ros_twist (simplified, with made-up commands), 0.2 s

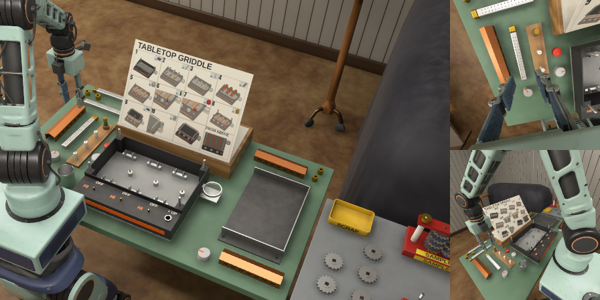R 445 157 185, 0 0 -100, -3 -100 1, 44. Base. Camera -604 -692 1241, 69 20 -70, 35 -93 8

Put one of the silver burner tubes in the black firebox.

twist: {linear: {x: 0.041, y: 0.023, z: -0.175}, angular: {x: 0.01, y: 0.01, z: -0.02}}
gripper: {position: 0.044}
cmd_vel: {linear: {x: 0.000, y: 0.000}, angular: {z: 0.00}}
